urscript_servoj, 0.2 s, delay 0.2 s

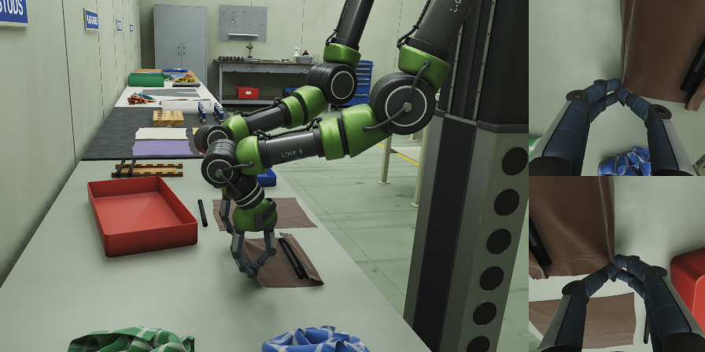R joints -15 11 64 10 -111 16, 436 -110 860, 4 0 -100, 100 0 4, 0, tips 0 -7 145, 12 4 147, -12 5 147. L joints -18 13 61 11 -110 18, 436 87 859, 4 0 -100, -100 0 -4, 0, tips 0 6 145, 12 -4 147, -12 -4 147. Torso joints 832. Base. Camera 609 937 1316, -21 -93 -29, -98 21 4
servoj([-0.2624, 0.1922, 1.1134, 0.1713, -1.9370, 0.2762]) # right
rq_move(255) # right
set_thumb([0.000, -0.007, 0.145]) # right
set_index([0.012, 0.004, 0.147]) # right
set_middle([-0.012, 0.005, 0.147]) # right
servoj([-0.3124, 0.2199, 1.0733, 0.1965, -1.9241, 0.3171]) # left
rq_move(255) # left
set_thumb([0.000, 0.006, 0.145]) # left
set_index([0.012, -0.004, 0.147]) # left
set_middle([-0.012, -0.004, 0.147]) # left
set_torso([0.832])
set_base([0.000, 0.000, 0.0000])

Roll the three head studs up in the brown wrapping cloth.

servoj([-0.2885, 0.0472, 1.3854, 0.1754, -1.9816, 0.3171]) # right
set_thumb([0.000, 0.016, 0.132]) # right
set_index([0.012, -0.016, 0.137]) # right
set_middle([-0.012, -0.013, 0.138]) # right
servoj([-0.3427, 0.0703, 1.3568, 0.1972, -1.9720, 0.3644]) # left
set_thumb([0.000, -0.016, 0.133]) # left
set_index([0.012, 0.015, 0.137]) # left
set_middle([-0.012, 0.013, 0.138]) # left
set_base([0.000, 0.000, -0.0001])
